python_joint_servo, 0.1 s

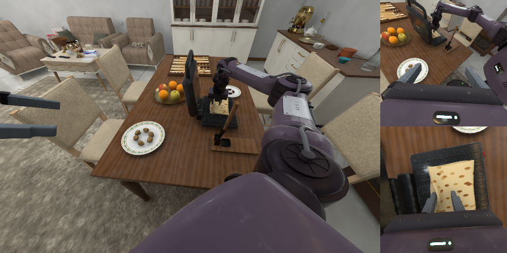R joints 82 71 -85 65 -72 -15 -48, 532 -610 92, 21 -26 -94, -77 -64 1, 36. L joints 108 55 -77 102 -59 51 -99, 457 54 421, -11 -83 -55, -99 4 13, 110. Torso joints 653. Camera 117 -52 607, 52 -42 -74, -63 -78 0
right.servo_j([1.425, 1.246, -1.483, 1.141, -1.249, -0.262, -0.845])
right.gripper.move(0.036)
left.servo_j([1.876, 0.953, -1.351, 1.786, -1.026, 0.896, -1.728])
left.gripper.move(0.110)
torso.move(0.653)

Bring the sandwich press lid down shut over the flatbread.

right.servo_j([1.451, 1.313, -1.443, 1.240, -1.266, -0.257, -0.810])
right.gripper.move(0.056)
left.servo_j([1.876, 0.954, -1.349, 1.789, -1.026, 0.895, -1.727])
